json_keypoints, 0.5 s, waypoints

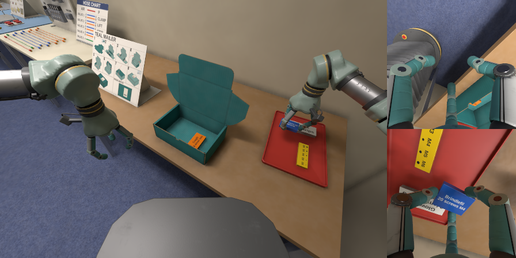R 547 -398 885, 0 0 -100, 55 83 0, 53, tips 0 -35 146, 30 18 146, -29 18 146. L 415 251 928, -1 0 -100, 86 50 -1, 66, tips 0 41 146, 36 -21 147, -35 -20 147. Base. Head -1 47. Camera 106 -1 1339, 68 -1 -73, -1 -100 0
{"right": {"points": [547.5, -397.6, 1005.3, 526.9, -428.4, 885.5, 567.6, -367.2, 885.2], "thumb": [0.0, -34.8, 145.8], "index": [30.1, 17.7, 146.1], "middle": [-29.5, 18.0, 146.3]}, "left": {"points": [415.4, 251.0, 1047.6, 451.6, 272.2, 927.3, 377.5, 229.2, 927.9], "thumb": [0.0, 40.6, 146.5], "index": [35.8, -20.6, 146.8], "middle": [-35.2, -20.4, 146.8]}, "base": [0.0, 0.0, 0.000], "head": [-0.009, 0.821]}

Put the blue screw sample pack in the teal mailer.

{"right": {"points": [431.0, -297.9, 1039.5, 414.1, -321.9, 919.5, 447.0, -273.2, 919.5], "thumb": [0.0, -32.0, 145.8], "index": [20.9, 15.7, 144.0], "middle": [-20.5, 15.0, 143.3]}, "left": {"points": [415.1, 251.2, 1047.7, 451.6, 272.5, 927.4, 377.1, 229.3, 928.0], "thumb": [0.0, 40.8, 146.5], "index": [36.0, -20.8, 146.8], "middle": [-35.5, -20.4, 146.8]}, "base": [0.0, 0.2, 0.000]}
